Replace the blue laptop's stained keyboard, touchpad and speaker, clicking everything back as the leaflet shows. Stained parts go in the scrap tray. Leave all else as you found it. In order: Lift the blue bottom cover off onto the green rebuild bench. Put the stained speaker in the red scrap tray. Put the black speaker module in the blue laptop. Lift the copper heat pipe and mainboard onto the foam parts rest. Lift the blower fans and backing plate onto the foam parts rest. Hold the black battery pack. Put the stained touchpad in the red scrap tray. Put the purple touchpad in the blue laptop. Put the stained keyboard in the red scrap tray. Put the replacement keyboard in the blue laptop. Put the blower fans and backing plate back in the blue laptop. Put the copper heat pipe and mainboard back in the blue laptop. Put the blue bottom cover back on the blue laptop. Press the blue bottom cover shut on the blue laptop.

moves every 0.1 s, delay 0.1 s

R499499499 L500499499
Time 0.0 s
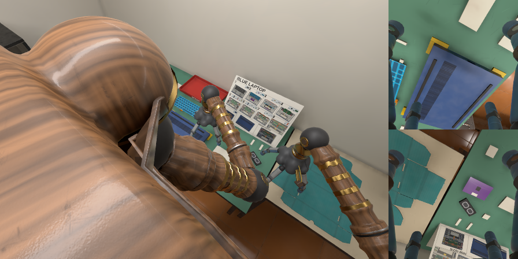C556 R598702329500600500444500583195t500390679i609500679m500609679r391500679e616638226 L516717397500600500556500417195t500610679i610500679m500390679r390500679e543651297 E555556

Rt500509504i495500502m500495502r505500502
Rt500544512i477502509m500477509r523501509
Rt500583508i450504512m499450512r550502512
Rt500607487i440505509m499440509r560503509
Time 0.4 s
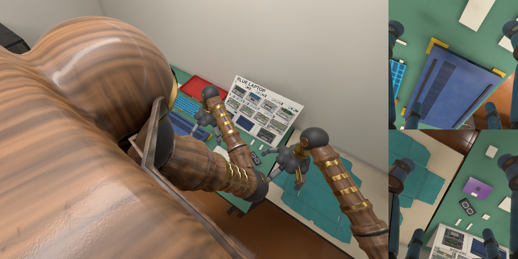C556 R598702329500600500444500583157t500419689i597501685m500597685r403501685e616638226 L516717397500600500556500417195t500610679i610500679m500390679r390500679e543651297 E555556

Rt500590471i446503502m499446502r554503502
Rt500550475i469502499m500469499r531502499
Ri491500499m500491500r509501500
Rt500505496i499500499m500499499r501500499
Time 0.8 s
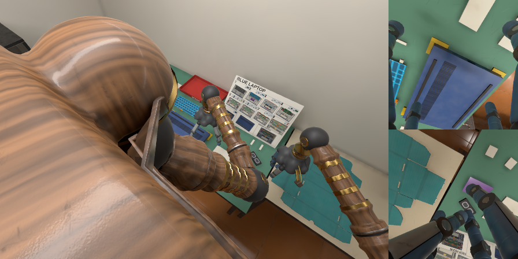C556 R597702329500600500444500583000t500523665i538505690m499538690r462504690e616638226 L516717397500600500556500417195t500610679i610500679m500390679r390500679e543651297 E555556

Rt500495504i494498490m500494490r507498490
Rt500489508i491496469m501490469r510497469
Rt500484511i498495449m501498449r501497449
Rt500481511i506497456m501501457r494498455
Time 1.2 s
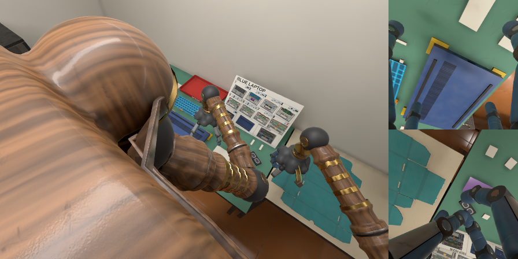C556 R597702329500600500444500583000t500521666i525501658m499536667r475501659e616638226 L516717397500600500556500417195t500610679i610500679m500390679r390500679e543651297 E555556

Rt500476514i505499476m501498470r491499475
Rt500492503i506500496m500504489r494500495
Rt500497501i503500497m500504494r497500497
hold
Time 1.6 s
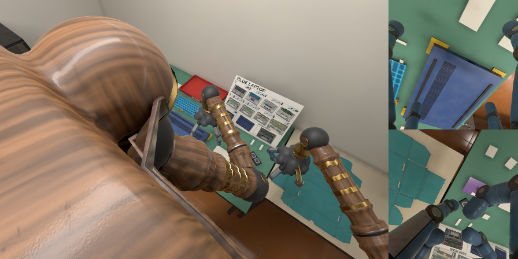C556 R598702329500600500444500583013t500501678i533500635m500533633r466500634e616638226 L516717397500600500556500417195t500610679i610500679m500390679r390500679e543651297 E555556

Rt500499501 Li503500499r497500499
Li513500495r487500495
Li523500489r477500489
Li529500483r471500483
Li522500484r478500484
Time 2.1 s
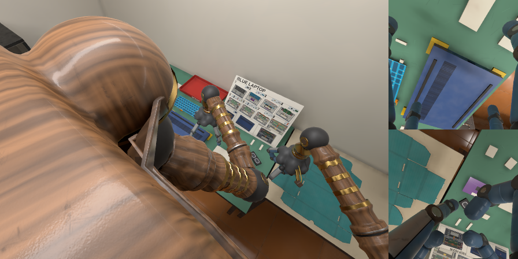C556 R598702329500600500444500583015t500500679i534500632m500534632r466500632e616638226 L516717397500600500556500417195t500610679i628500671m500390679r372500671e543651297 E555556

Li512500491r488500491
Li505500496r495500496
Li505500496r495500496
R500499498
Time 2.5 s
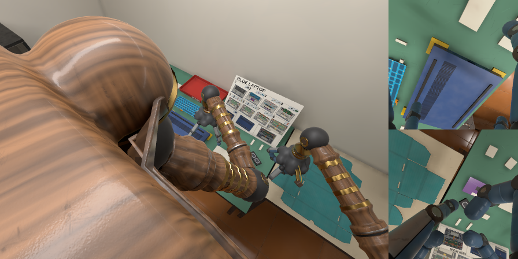C556 R598702329500600500444500583015t500500679i534500632m500534632r466500632e616638226 L516717397500600500556500417195t500610679i644500660m500390679r356500660e543651297 E555556

R503498489502500501500
R508496474504501502500
R512495461505502503500e498519453
R513495455505501503500e494521447
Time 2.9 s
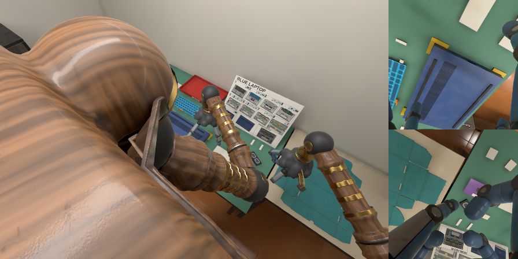C556 R600701321498600504445496583015t500500679i534500632m500535632r466500632e616643213 L516717397500600500556500417195t500610679i646500658m500390679r354500658e544651296 E555556

R514494454505501503500
R514494455505502503500 L499499499
R514495457504502504500e499503448
R514495457504501504500e513487447
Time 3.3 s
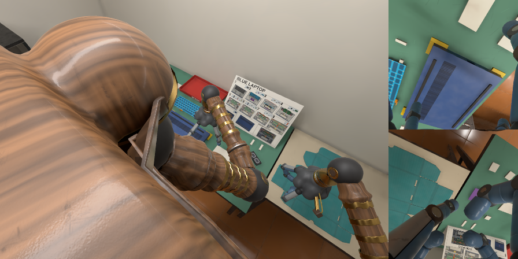C556 R605699305494599512447487584015t500500679i534500632m500535632r466500632e613649195 L516717397500600500556500417195t500610679i646500658m500390679r354500658e543651297 E555556

R515494455504501503500e522474443
R515494452505501504500e523465438
R516494449506501505500e522456434
R516494447506502505500e509461434
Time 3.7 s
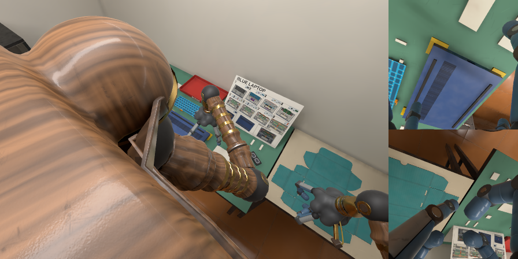C556 R611696286490597521449478583015t500500679i534500632m500535632r466500632e619641168 L516717397500600500556500417195t500610679i646500658m500390679r354500658e543651297 E555556

R516494447505502505500e490476436
R516493448506501505500e477486440
R516493448506501505500
R516494449506502505500
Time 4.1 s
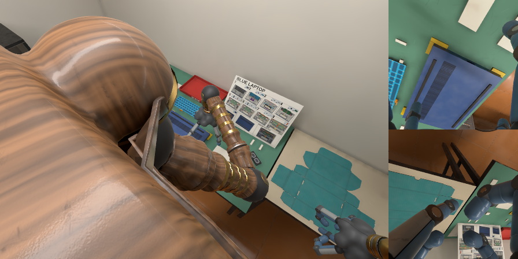C556 R618693262485594532454465581015t500500679i534500632m500535632r466500632e611628133 L516717398500600500556500417195t500610679i646500658m500390679r354500658e543651298 E555556

R516494449506502505500
R516494449506501505500
R515493449506501504500
R515493450506502504500
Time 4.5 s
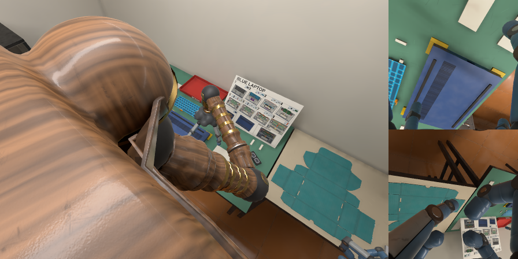C556 R624691242480589540458455579015t500500679i534500632m500535632r466500632e599623117 L517717398500600500556500417195t500610679i646500658m500390679r354500658e543651298 E555556

R515494450506502504500
R514495453506501504500e478481475
R512494459505501504500e491468477
R508496472503501503500e500471485
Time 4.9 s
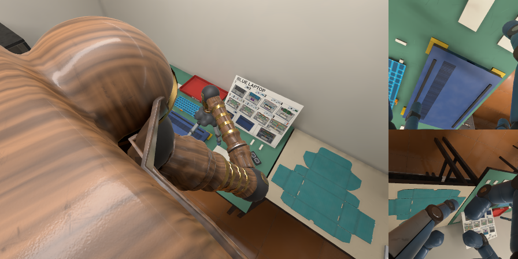C556 R631688221476584549462445575015t500500679i534500632m500535632r466500632e584617104 L517717398500600500556500417195t500610679i646500658m500390679r354500658e544651298 E555556

R503498488
hold
hold
hold
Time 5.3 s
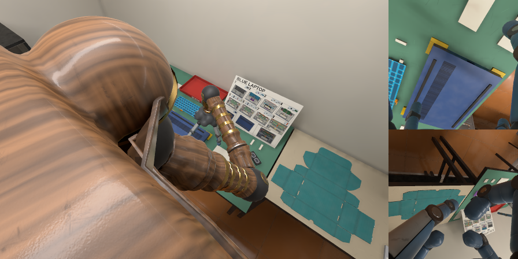C556 R633687214475582552465442573015t500500679i534500632m500535632r466500632e583610100 L517717398500600500556500417195t500610679i646500658m500390679r354500658e543651298 E555556

hold
hold
R498499500
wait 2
R498499501
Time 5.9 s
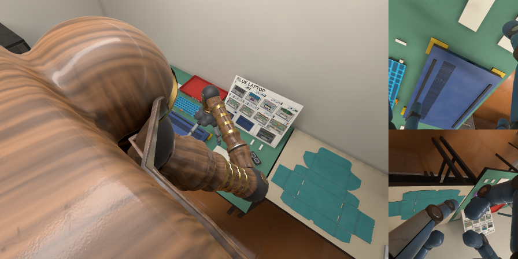C556 R633687214475582552465442574015t500500679i534500632m500535632r466500632e583610100 L517717398500600500556500417195t500610679i646500658m500390679r354500658e543651298 E555556

L499500500
R498499500 L501500500500501500500
L504500499500503499500
L506500499500505499500
L508500499499506499500
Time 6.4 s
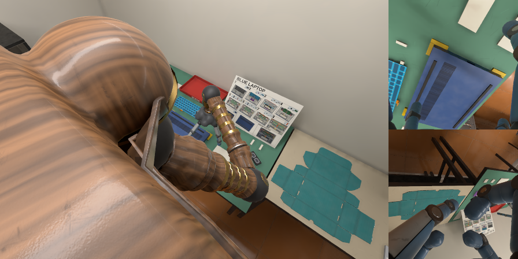C556 R633687214475582552465442574015t500500679i534500632m500535632r466500632e583610099 L518717398500600500554500416195t500610679i646500658m500390679r354500658e543651298 E555556

L511501498499507499500
L513501497499508499500e503499497
L515500496499510499500e504498497
L518500496499511499500e502498496
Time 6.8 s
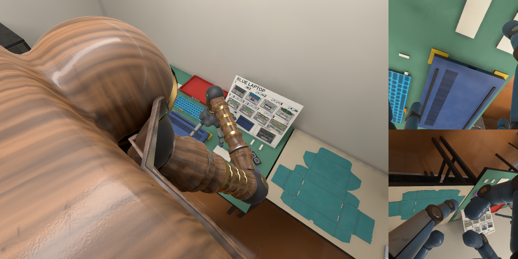C556 R633687214475582552465442574015t500500679i534500632m500535632r466500632e584610099 L524717397501600499543498410195t500610679i646500658m500390679r354500658e544651296 E555556

L520500495499512498500e501499495
L522501493498514498500e501499495
L524501492498516498500e501499495
L526500491498517498500e501499494
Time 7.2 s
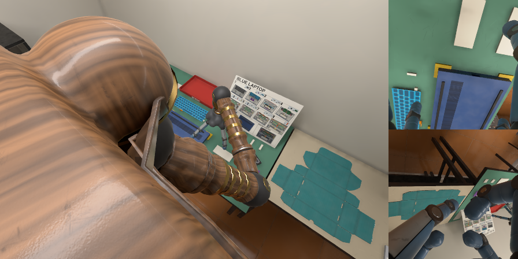C556 R633687214475582552465442574015t500500679i534500632m500535632r466500632e583610099 L534718394503600496524495403195t500610679i646500658m500390679r354500658e544651293 E555556

L528500489498518497500e502499493
L529500488498519497500e502499492
L531500486498520497500e501499492
L532500483498522497500e501499491
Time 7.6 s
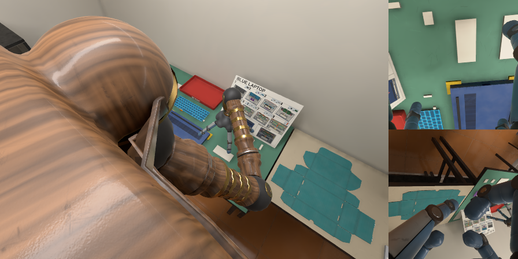C556 R633687214475582552465442574015t500500679i534500632m500535632r466500632e583610099 L545718389504600493499493400195t500610679i646500658m500390679r354500658e544651291 E555556

L533500481497523497500e501498491
L534500479497524497500e501498491
L535500476497525496500e501498490
L536500473497526496500e501499489
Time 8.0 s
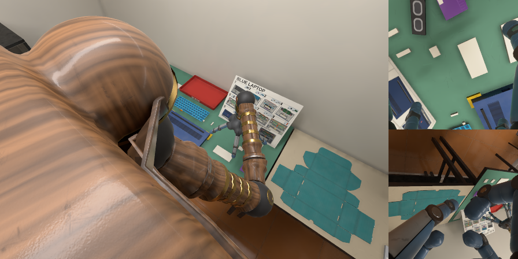C556 R633687214475582552465442574015t500500679i534500632m500535632r466500632e583610100 L562718379504599487460490409195t500610679i646500658m500390679r354500658e544651285 E555556

L536499471497527496500e501499489
L535499468496529496500e501498489
L535499465496530496500e501498488
L534499462496530495500e500498487
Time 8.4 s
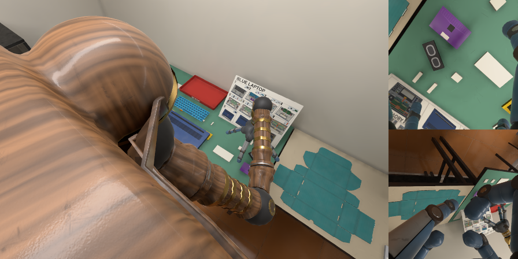C556 R633687214475582552465442574015t500500679i534500632m500535632r466500632e583610100 L578718365502598480425489435195t500610679i646500658m500390679r354500658e543650279 E555556

L534499458495531495500e500498487
L533498455495533495500e500498487
L533497452495534494500e499498487
L534496447494535494500e499498486
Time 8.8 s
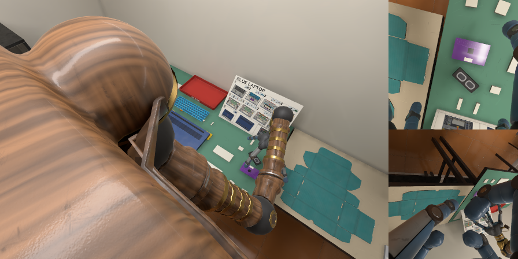C556 R632687214475582552465442574015t500500679i534500632m500535632r466500632e583610100 L593717346498597474402492480195t500610679i646500658m500390679r354500658e542650273 E555556

L535495440493538493500e499498486
L539492433493540491500e499498486
L543487432493535489500e499497489
L543483441493525489500e501498496
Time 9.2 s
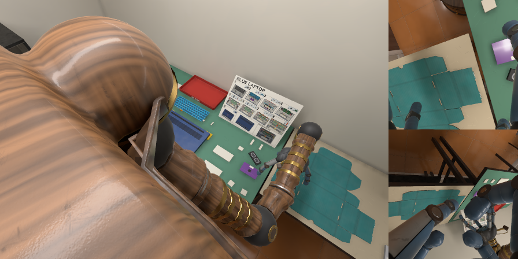C556 R632687214475582552465442574015t500500679i534500632m500535632r466500632e583610100 L609715318491594468407504538195t500610679i646500658m500390679r354500658e541649267 E555556

L542480456494513490500e503499504
L541477468494502490500e504499509
L539474476494495491500e504499513
L537472480493490492500e504500516
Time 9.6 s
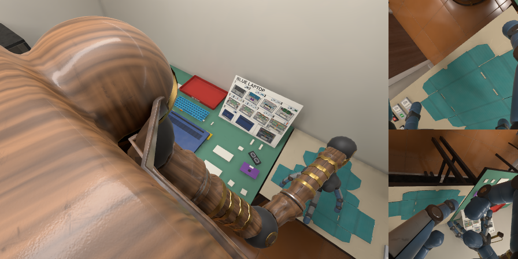C556 R632687214475582552465442574015t500500679i534500632m500535632r466500632e583610100 L628706299498593462417519552195t500610679i646500658m500390679r354500658e542649270 E555556

L535471480491488493500e504501517
L531471478490488495500e504502518
L527471476489488496500e503502518
L523472475488489498500e502501518
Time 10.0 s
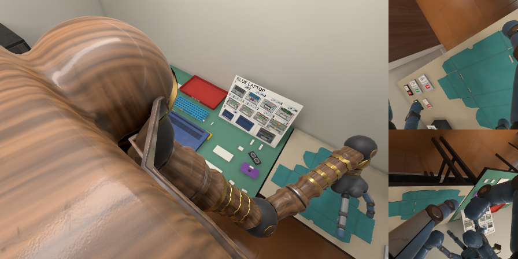C556 R632687214475582552465442574015t500500679i534500632m500535632r466500632e583610100 L643694288510588453412529536195t500610679i646500658m500390679r354500658e543650277 E555556

L518473472487490500500e501501518
L512475470486490502500e500502518
L508476469486491504500e500502518
L503478467485492506500e500502518
